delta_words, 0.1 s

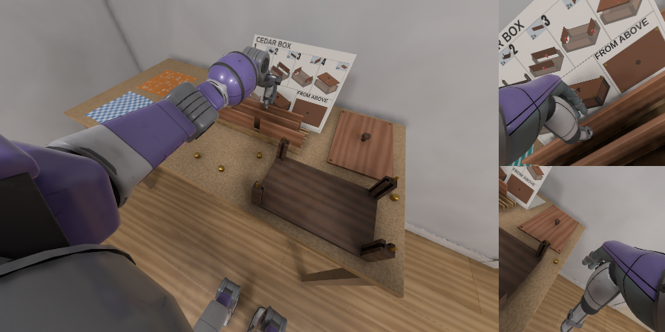R 442 271 44, 0 100 0, 48 0 88, 96, tips 15 -12 123, 21 106 124, 4 106 125, -13 107 122. L 81 417 627, 0 100 0, -49 0 -87, 23, tips 15 -28 125, 21 -66 125, 4 -66 125, -12 -67 122. Base. Head 29 54. Camera 517, 0 81 58, 100 0 0

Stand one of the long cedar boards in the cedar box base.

L down 13 near 1t500499500i500500500m500500500r500500500
